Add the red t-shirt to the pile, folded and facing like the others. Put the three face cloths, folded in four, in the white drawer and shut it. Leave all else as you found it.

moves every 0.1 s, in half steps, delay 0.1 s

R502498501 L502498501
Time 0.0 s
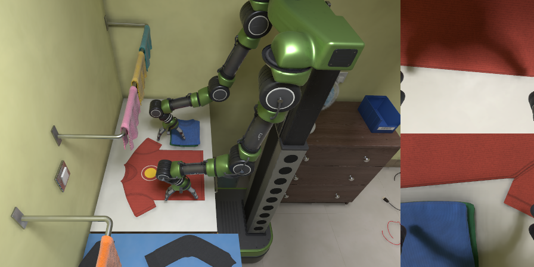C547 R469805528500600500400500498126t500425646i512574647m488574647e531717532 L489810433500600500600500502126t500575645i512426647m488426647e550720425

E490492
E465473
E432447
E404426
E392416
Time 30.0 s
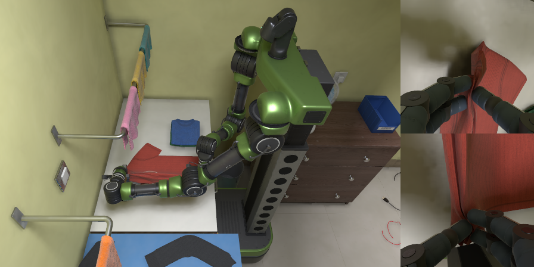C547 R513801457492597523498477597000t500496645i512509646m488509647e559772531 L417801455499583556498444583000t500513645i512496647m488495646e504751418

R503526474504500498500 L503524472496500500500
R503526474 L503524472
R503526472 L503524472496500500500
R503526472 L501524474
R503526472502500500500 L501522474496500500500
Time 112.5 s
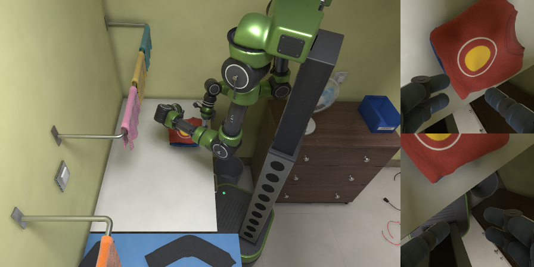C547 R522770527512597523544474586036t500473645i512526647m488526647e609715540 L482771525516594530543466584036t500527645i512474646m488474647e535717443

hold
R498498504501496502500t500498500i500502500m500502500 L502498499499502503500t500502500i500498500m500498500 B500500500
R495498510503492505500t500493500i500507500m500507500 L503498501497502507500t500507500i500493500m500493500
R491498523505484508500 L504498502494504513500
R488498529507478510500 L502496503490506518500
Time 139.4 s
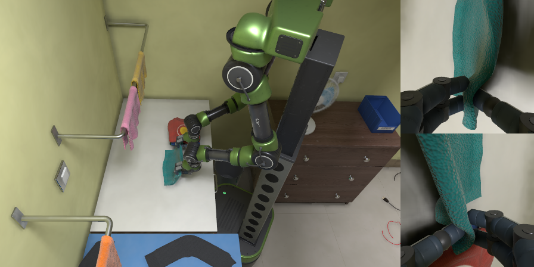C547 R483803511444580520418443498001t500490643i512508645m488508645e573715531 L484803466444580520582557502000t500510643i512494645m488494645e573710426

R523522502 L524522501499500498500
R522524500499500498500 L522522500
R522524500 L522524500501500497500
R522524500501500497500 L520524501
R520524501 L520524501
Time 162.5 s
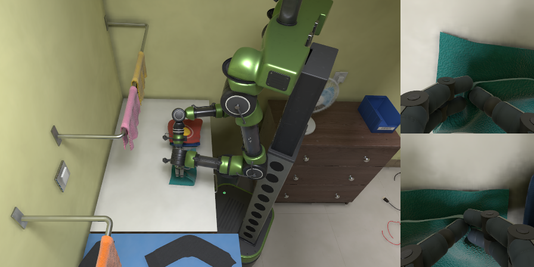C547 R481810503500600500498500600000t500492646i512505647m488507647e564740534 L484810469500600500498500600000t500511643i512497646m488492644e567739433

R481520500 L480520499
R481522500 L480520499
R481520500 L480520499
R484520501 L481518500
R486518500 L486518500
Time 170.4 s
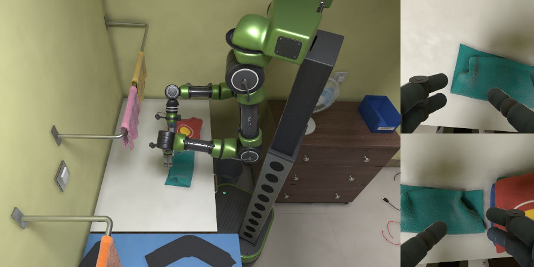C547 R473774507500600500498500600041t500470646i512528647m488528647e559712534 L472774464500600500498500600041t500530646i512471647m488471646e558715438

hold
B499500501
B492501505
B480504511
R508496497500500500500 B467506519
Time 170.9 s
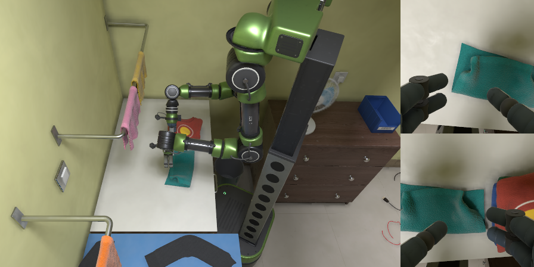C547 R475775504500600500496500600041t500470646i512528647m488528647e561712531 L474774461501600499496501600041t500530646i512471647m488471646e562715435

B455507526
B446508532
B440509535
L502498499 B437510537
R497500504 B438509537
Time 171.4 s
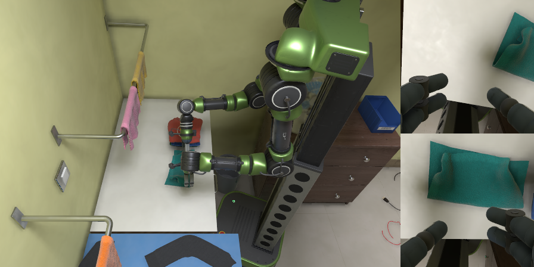C547 R496774477500600500486500599041t500470646i512528647m488528647e575712517 L500774434500600500486500599041t500530646i512471647m488471646e585714421

B442509535
B448508531
B457507526
B468505520
B481503512
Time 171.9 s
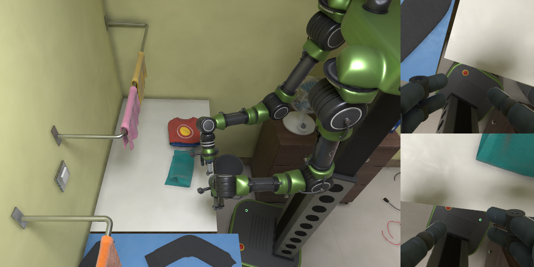C547 R521773449499600500474500597041t500470646i512528647m488528647e597712497 L531774407500600500474500596041t500530646i512471647m488471646e620715403

hold
hold
L491502505499500498500
hold
hold
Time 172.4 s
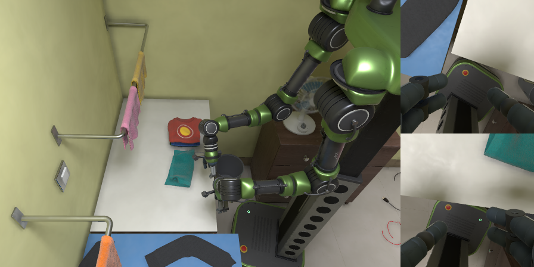C547 R521774449500600500473500596041t500470646i512528647m488528647e598711496 L531774406501600500473500596041t500530646i512471647m488471646e621715402

hold
hold
hold
hold
hold
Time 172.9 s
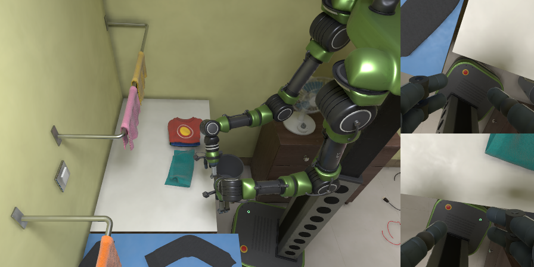C547 R522774448500600500473500596041t500470646i512528647m488528647e598712496 L532774406500600500473500596041t500530646i512471647m488471646e621715402

hold
hold
hold
R501496508501498504500t500503500i500498500m500498500 L498496505499504503500t500498500i500502500m500501500
R493494517502496506500t500504499 L490494514496508506500t500495500i500505500m500505500
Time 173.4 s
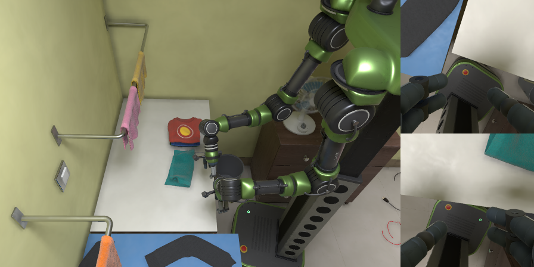C547 R522774449500600500473500596040t500471646i512528647m488528647e598712496 L531774406500600500473500596041t500529646i512472647m488471646e621715402

R485490530503492509500t500512497i500491498m500491498 L481490524492514509500t500495500i500505500
R478486541505488513500t500503500i500498500m500498500 L472486531490518514500m500505500
R474480553506486519500t500510497i500492498m500492498 L464480538489524517500t500494498i500505499m500504499
R472476560507484521500t500498501i500501501m500501501 L460474545487528519500t500499500i500501500m500501500
R469472565508482523500t500497501i500501501m500501501 L457472548486530520500
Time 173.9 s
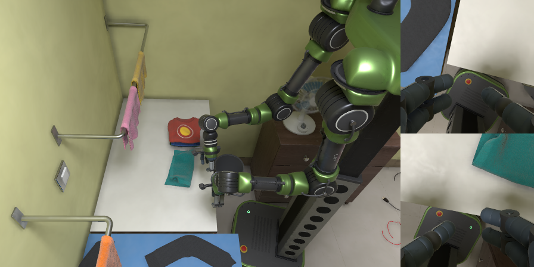C547 R518771456491600502467495594023t500481644i512521646m488521645e599712497 L526772411492600494484504599028t500522645i512478646m488477646e620715400

R470470567508482525500i500502501m500502501 L458470550486532522500
R468468566508482525500 L456468551486532522500
R468466566510482524500 L457464553486532522500
R469464563510482524500 L459462552486532522500
R469462563510480524500 L459462552484532522500
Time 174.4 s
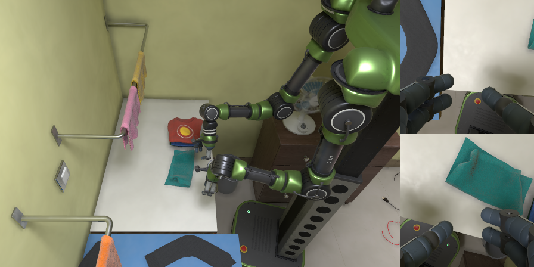C547 R510765469474596506457483589030t500476645i512523647m488523647e601713500 L516765421476596488505514599029t500524646i512478647m488477646e615716397

R469460563508480525500 L460460551484532522500
R471458563508480523500 L461458553484532522500
R471456563508482523500 L463456553486532522500
R471456563510482524500 L463456553486532520500
R471454563510482524500 L463454553486532520500
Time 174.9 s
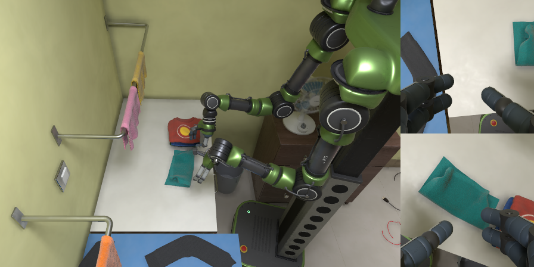C547 R503757482458591506449471581030t500476645i512523647m488523647e603714503 L508757431459590485524527593029t500524646i512478647m488477646e608717397

R471452563510482524500 L464452555486532522500
R472452560508482523500 L466450554486532522500
R472450560508482525500 L466450554486532522500
R472450560508482525500 L466448554484532522500
R474448560508482525500 L466448554484532522500
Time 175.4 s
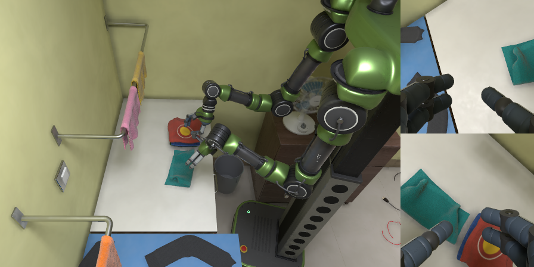C547 R496746495441581505445456571030t500476645i512523647m488523647e603714506 L499746443441580487540542582029t500524646i512478647m488477646e600717400

R473448558508482525500 L467448553484532522500
R473446558508482525500 L467446553486530520500
R473446558510482524500 L468446555486530520500
R473444558510482522500 L470446555486530520500
R473444556512482521500 L470444555484530520500
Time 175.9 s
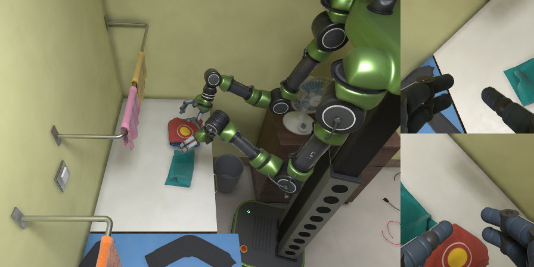C547 R490736507428570501445443561030t500476645i512523647m488523647e602713509 L491736455428570494549556566029t500524646i512478647m488477646e592716405

R473440556513482521500 L473442556481528519500
R474436555519482519500 L473436558479524518500
R477432556523484518500 L474430562476520517500
R479424556525484519500 L477424563474518515500
R481420557527484516500 L480420564474516515500
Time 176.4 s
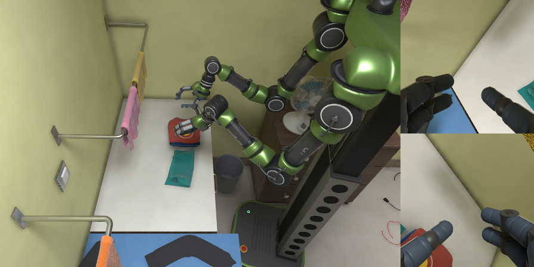C547 R484724518420560499447430548030t500476645i512523647m488523647e598712512 L485724465420560497551570550029t500524646i512478647m488477646e586715411

R481416557527484516500 L482414565474516515500
R481410555527486516500 L483412567474516515500
R480410553527486516500 L483408567474516515500
R479408551527484516500 L480410566474516515500
R479412549527484516500 L479412562473516513500
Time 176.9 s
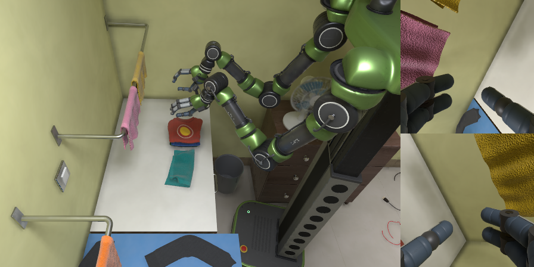C547 R479705530413550500452416526030t500476645i512523647m488523647e590709516 L480705480413550496547584528029t500524646i512478647m488477646e574708427

R476414548527484516500 L476414559473516513500
R475420544527484516500 L473418556474516515500
R470424542527486516500 L469424553474516515500
R464432538525490512500 L466432548479516512500
R457436534522496507500 L457438542485516505500
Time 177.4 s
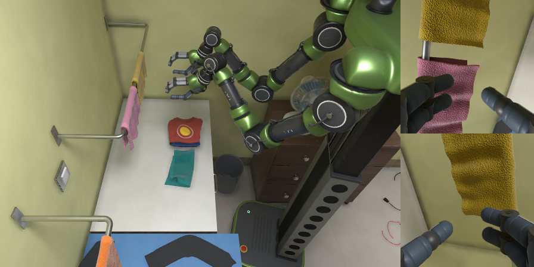C547 R473689540409540499460409505030t500476645i512523647m488523647e582704521 L474689492409540497540591506029t500524646i512478647m488477646e566700440

R445442529516504499500 L443444536495516498500
R430448524512510492500 L431448532502516493500
R422456518509514489500 L422456526505516490500
R422464514507514489500 L422464520507516489500
R436472511506512492500 L435472514506512492500
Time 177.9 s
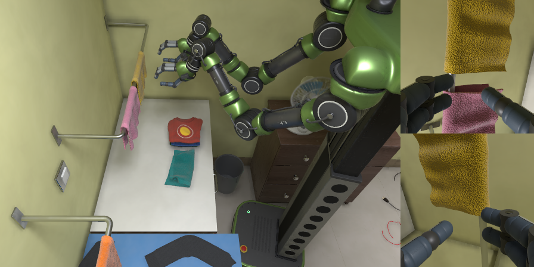C547 R459679546411544507456410499030t500476645i512523647m488523647e567693523 L460680500411544507544590501029t500524646i512478647m488477646e554688446

R453478505504508494500 L452478508506508494500
R475484502503506497500 L474484505503506497500
hold
L499496498
R501496497
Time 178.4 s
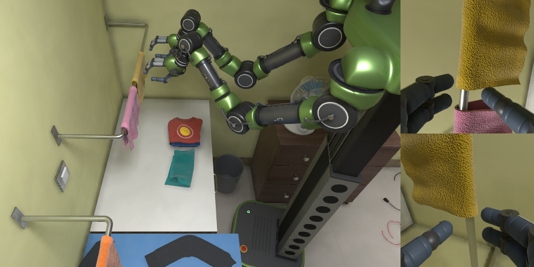C547 R453677547412546512453412499030t500476645i512523647m488523647e561688523 L454677502412546512547588501029t500524646i512478647m488477646e549684447

hold
hold
hold
hold
R502498495 L502498495
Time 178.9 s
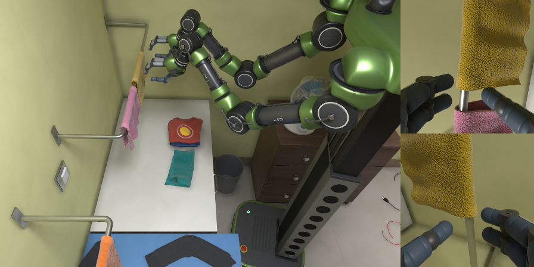C547 R453677547412546512453412499030t500476645i512523647m488523647e561687523 L454677502412546512547588501029t500524646i512478647m488477646e549684447

R504498492
hold
R502498495 L502498495
hold
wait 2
R499498498501500497500 L499498498
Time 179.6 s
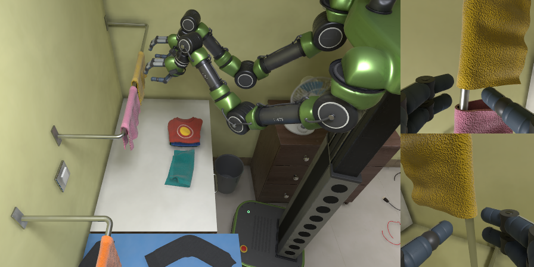C547 R453677546412546512453412499030t500476645i512523647m488523647e561687523 L454677501412546512547588501029t500524646i512478647m488477646e548684447

R495498498 L497498497501500497500
R490498497500500494500 L490498497500500494500
R484500497501500491500 L484500497501500491500
R480500498501500489500 L478502499501500489500
R476502498501500489500 L477504500501500489500
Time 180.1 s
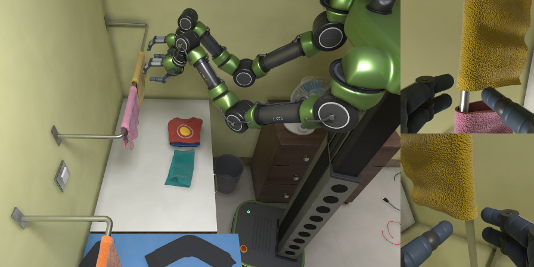C547 R451677547414550512450413499030t500476645i512523647m488523647e559685523 L452677501414549512550587501029t500524646i512478647m488477646e547682447

R474504498500500487500 L475504500500500487500
R474504498502500487500 L475504500502500487500
R477506500502500487500 L477504500502500487500
R477506500502500487500 L477506500502500487500
R477506500501500489500 L478506497500500487500
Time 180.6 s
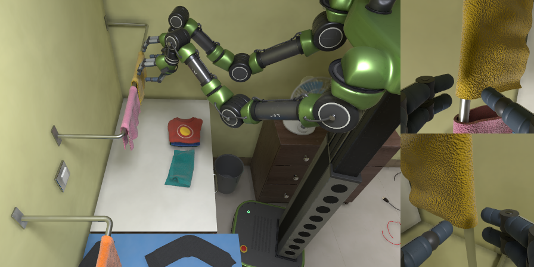C547 R445679547419557512443418498030t500476645i512523647m488523647e553679523 L446679502418557512557582501029t500524646i512478647m488477646e542676448

R478506499501500489500 L478508499501500489500
R478508499 L478508499
R479510501500500494500 L479512501501500496500
R479512501 L479512501501500496500
R481514500 L481514500501500496500
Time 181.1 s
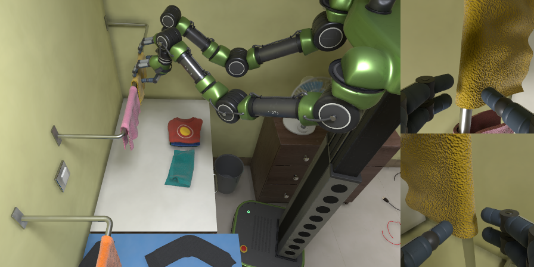C547 R440681547422562512437422498030t500476645i512523647m488523647e549672524 L441681502422562512562578501029t500524646i512478647m488477646e537670448

R484514501501500497500 L483514499
R485514501 L485514499501500497500
R489510499501500497500 L489510499
R493508498499500498500 L493508498
L497504499499500498500
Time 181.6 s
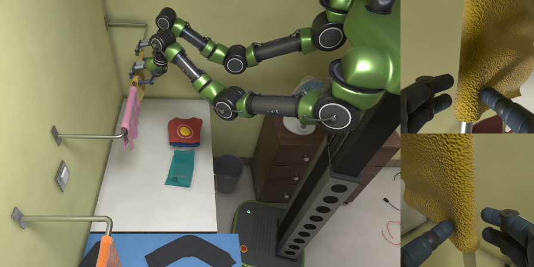C547 R436684548424563512436423498030t500476645i512523647m488523647e547669524 L438684503424563512564577502029t500524646i512478647m488477646e535667448

hold
hold
hold
hold
hold
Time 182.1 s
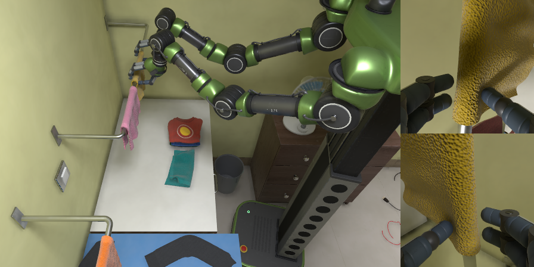C547 R436685548424564512436423498030t500476645i512523647m488523647e546668524 L437685503424564512565576502029t500524646i512478647m488477646e534666448

hold
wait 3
Rt500505500i500495500m500495500 Lt500495500i500505500m500504500
hold
Rt500505500i500495500m500495500 Lt500495500i500505500m500504500
Rt500505500i500495500m500495500 Lt500494500i500505500m500504500
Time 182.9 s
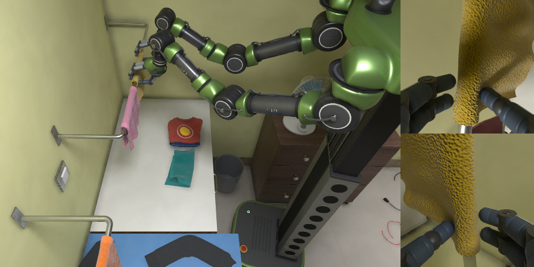C547 R436685548424564512436423498023t500479646i512519647m488519647e546668524 L437685503424564512565576502023t500521646i512481647m488480646e534666448

Rt500505500i500495500m500495500 Li500506500m500504501
Rt500501500i500494500m500494500 Lt500498499i500506499m500505500
Rt500501499i500493499m500493499 Li500507499m500506500
Ri500492499m500492499 Li500503499m500507499
Ri500492499m500492499 Lm500507499
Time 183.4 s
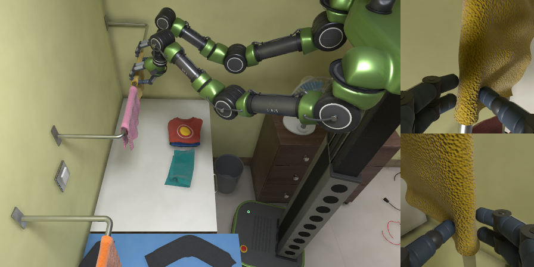C547 R436684548424563512436423498021t500478646i512516648m488516648e546668524 L437684503424564512564576502020t500521646i512483648m488483647e534666448

Rt500504499i500496499m500496499 Lt500498499i500503499m500503499
Rt500509498i500493497m500493497 Lt500493498i500506498m500506498
Rt500513496i500490496m500490496 Lt500489497i500510497m500509497
Rt500514495i500488495m500488495 Lt500487495i500512496m500511496
hold
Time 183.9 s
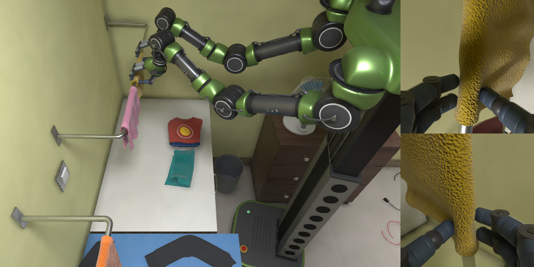C547 R436684548424563512436423498019t500479646i512515648m488516648e546668524 L437684503424564512564576502019t500520646i512483647m488484647e534666448

hold
hold
hold
hold
hold
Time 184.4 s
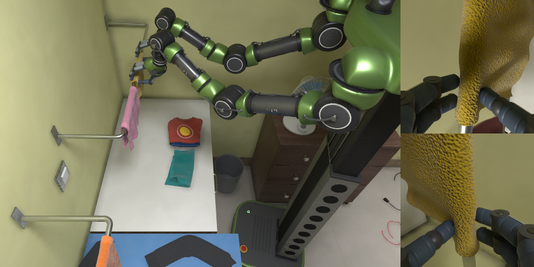C547 R436684548424563512436423498019t500480646i512515648m488516647e546668524 L437685503424564512564576502019t500520645i512484647m488484647e534666448

hold
hold
hold
hold
R506498498 L505498496
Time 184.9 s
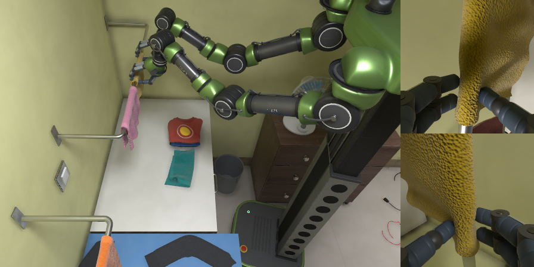C547 R436684548424563512436423498019t500480646i512515648m488516647e546668524 L437685503424564512564576502019t500520645i512484647m488484647e534666448

R508496497 L508496497
R509496497
R509494497 L509494497
R511494496 L511494496
R511492496 L511492496
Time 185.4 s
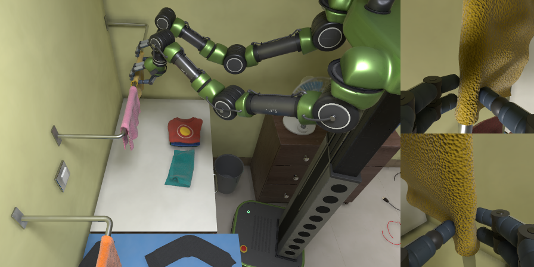C547 R436684548424564512436423498019t500480646i512515648m488516648e547668524 L437684503424564512565576502019t500519645i512484647m488484647e535666448

R513492495 L513492495
hold
R511494496 L511494496
R508496497
L501502497t500494498
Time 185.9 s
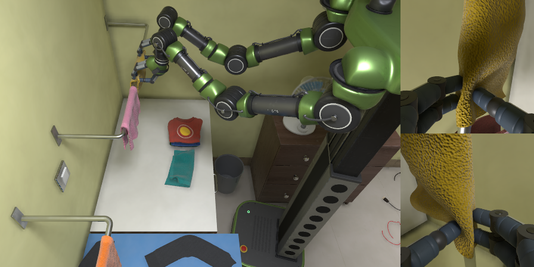C547 R438683548424563512436423498006t500487643i512511646m488509645e547669524 L440683503424564512564577502007t500512643i512489646m488487647e535667448

R499504498 Lt500496499
L501504497m500508497
R504502499 L503502497
L505502496t500495499
R506502498 Li500506498
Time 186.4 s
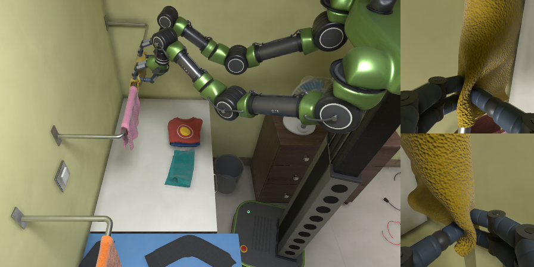C547 R438682548424563512436423498004t500488643i512510646m488509645e547669524 L440682503424564512564577502006t500512643i512490646m488487646e535667448

R506500498 L505502496m500508497
L505500496t500495498m500509497
R506500498 L505500496i500506498
R506500498 L505500496i500506498
R508500497 L505500496
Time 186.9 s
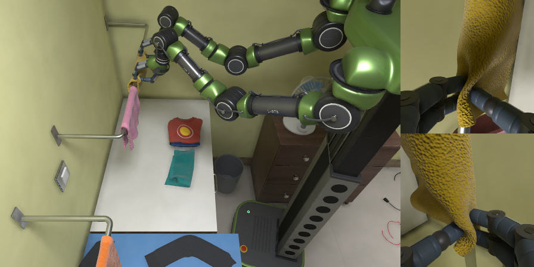C547 R439682548424563512436423498004t500488643i512510646m488509645e547670524 L440682503424564512564577502004t500511643i512491645m488489646e536668448

L505500496t500495498i500506498
R505498496 L505500496
R505498496 L505498496
R505498496
R506496498 L505496496
